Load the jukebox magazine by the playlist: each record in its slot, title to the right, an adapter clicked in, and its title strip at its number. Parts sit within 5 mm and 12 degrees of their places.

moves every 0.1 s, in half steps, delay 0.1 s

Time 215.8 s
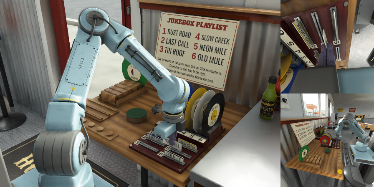C526 R522645448500600500435500424000e460549474

R538516492490500489500
R522516496495500494500
R510514497498500496500
R503514501
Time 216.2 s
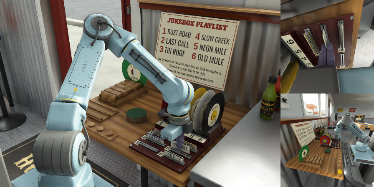C526 R530649446507600494434500424000e463556478

R496510502
R497504504502500504500
R499504503506500508500
R502506499511500513500
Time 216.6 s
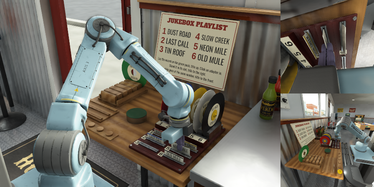C526 R530650447506600495435500424000e464556478

R503508501
R503510501504500503500
hold
hold
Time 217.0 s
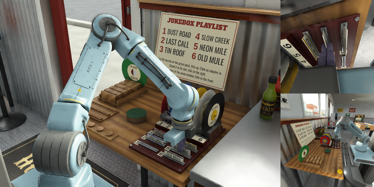C526 R530652447500600500435500424000e469555476

hold
R503500501500500500510
R503500501500500500507
hold
hold
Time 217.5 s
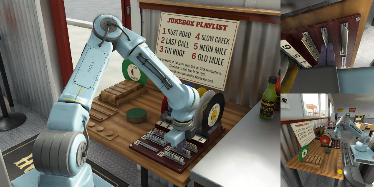C526 R530652447500600500435500424000e470555476

hold
hold
hold
hold
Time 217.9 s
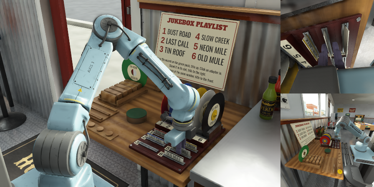C526 R530652447500600500435500424013e470555476

R500494500
R501468502
R496442506500500500509e469470487
R476450523504502503500
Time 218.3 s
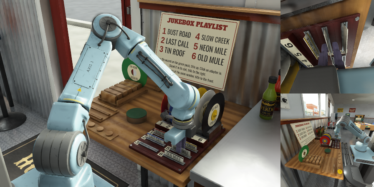C526 R530649447500600500435500424013e469553475

R452470546506500508500
R427478565510500511500
R411474578513500513500
R404472581512500516500e421472481
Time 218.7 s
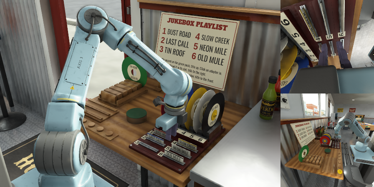C526 R521641456495600505435500424022e456546472

R407472582512500516500e423476480
R407472587514500515500e430476477
R409472590515500517500e441478476
R420474596517500521500e460486482
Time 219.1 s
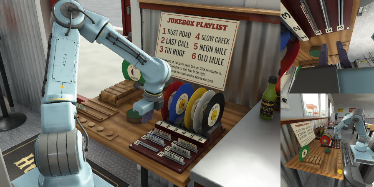C526 R499634474484598514434500425022e439540468

R432474605521500523500e479494490
R451476616523500524500
R464480625525498528500
R485484628527500531500
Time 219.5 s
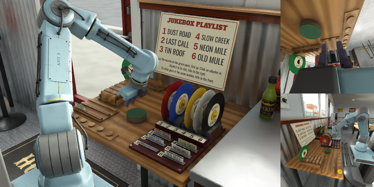C526 R484628497468591528434500425022e434539466

R501486629527500531500
R514488632529500532500e567550545
R523490627529500532500e572560547
R527490627529500532500e578566544
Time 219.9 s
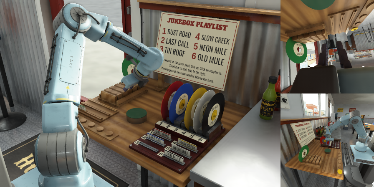C526 R483625525449574543435499424022e445546473

R528490624529502530500e576570540
R523492605524502526500e563566533
R519494578520500522500e550556524
R512496543512500512500
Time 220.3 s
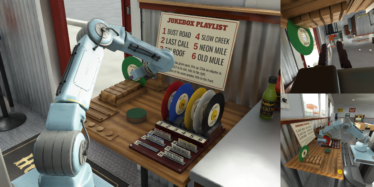C526 R487622551435552555435499424022e460561482

R507500514506502504500
hold
hold
hold
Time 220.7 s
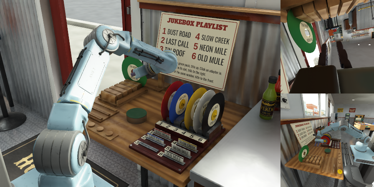C526 R489621556432545558435500424022e464565483

hold
R522500527
R544502552
R553504561
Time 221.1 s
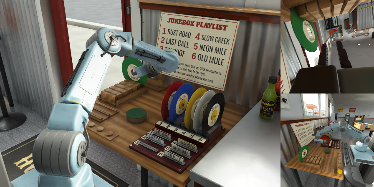C526 R492621560432545558435500424022e465567484

R547500559
R544500556
R539502548
R522504536
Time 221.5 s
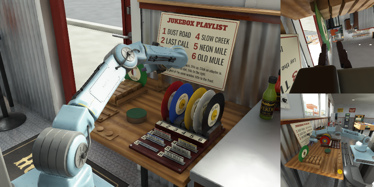C526 R503622574432545558435499424022e482586486

R498512528
R479516521
R472512512
R476510505
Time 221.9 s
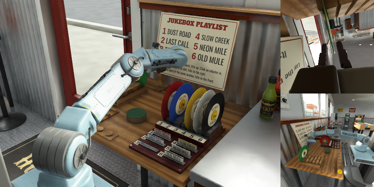C526 R501624578432545558435500424022e484591487

R487504502
hold
hold
R500500500500500500478
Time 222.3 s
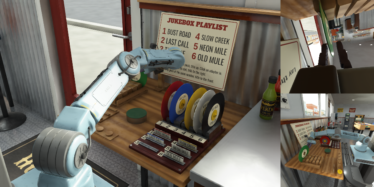C526 R499625578432545558435500424022e481590488

hold
hold
hold
hold
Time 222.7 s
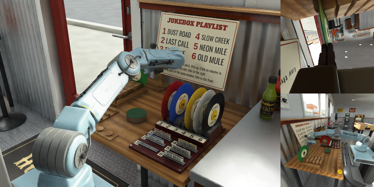C526 R499625578432545558435500424002e481590488

hold
hold
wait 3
Re508490494
Re515486490
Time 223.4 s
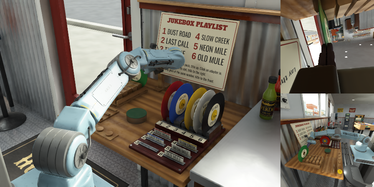C526 R498625578432545558435500424001e481590488

Re516486488
hold
Re513490491
Re517490489
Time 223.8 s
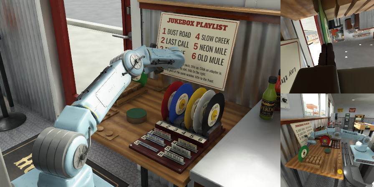C526 R498625578432545558435500424001e484587486

Re517492489
Re516492488
R500496500
R500478500e513486489
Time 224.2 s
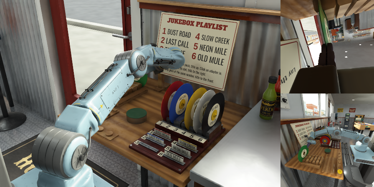C526 R499625578432545558435500424001e488585483

R500454500
R502436499
R500434496
R495456467500492496500
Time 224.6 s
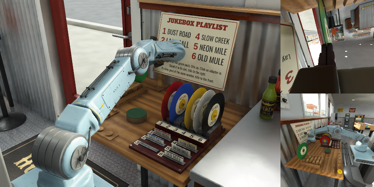C526 R498614578432545558435500424001e489581481

R490480431501484488500
R484490401500474482500
R481488382499462476500
R486486395500452469500
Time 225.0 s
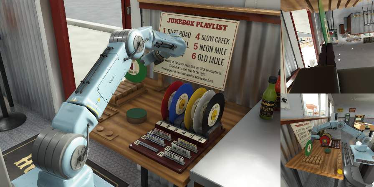C526 R496610562430552549447507416001e486564475

R490486422500444464500
R493486454498440461500
R496486473500440460500
R493486481500440460500
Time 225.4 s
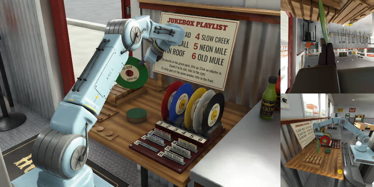C526 R494606547433572520489517402001e484555470

R489488483500440460500
R485490483500440460500
R484492481501442462500
R482492478500442460500
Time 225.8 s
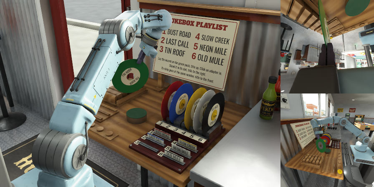C526 R491604543455589495537514408001e479555473

R479492472500440460500
R476496470500440460500
R477498467502440459500
R477500462502440459500
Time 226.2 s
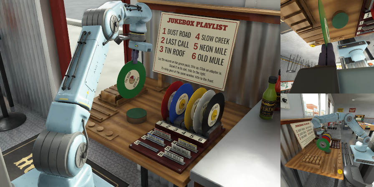C526 R487603536489598483575497434001e466546470

R477504458501440457500
R478510455501442457500
R477514453501444457500
R478522451502444454500
